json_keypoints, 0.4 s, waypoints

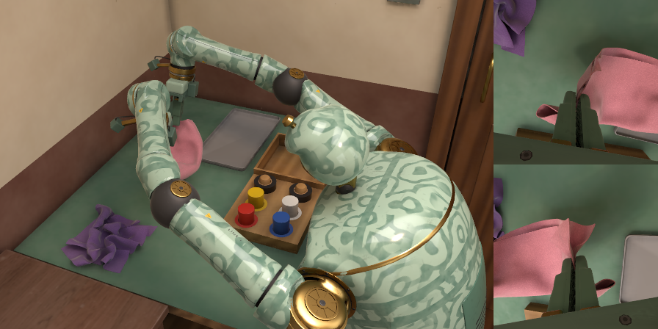R 731 -207 177, 7 24 -97, 29 -93 -21, 3. L 674 -51 164, 13 -22 -97, 27 -93 25, 3. Base. Camera -40 808 955, 39 -70 -59, -88 -47 -3
{"right": {"points": [723.0, -236.0, 293.5, 728.0, -196.4, 179.8, 734.5, -217.4, 175.0]}, "left": {"points": [658.3, -25.0, 279.8, 677.5, -62.0, 166.7, 671.2, -40.3, 161.0]}, "base": [0.0, 0.0, 0.000]}

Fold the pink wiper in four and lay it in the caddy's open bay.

{"right": {"points": [732.1, -239.2, 294.9, 738.8, -200.3, 181.1, 744.9, -218.8, 176.9]}, "left": {"points": [660.4, -28.6, 282.6, 683.5, -67.9, 170.8, 675.7, -43.6, 163.8]}}
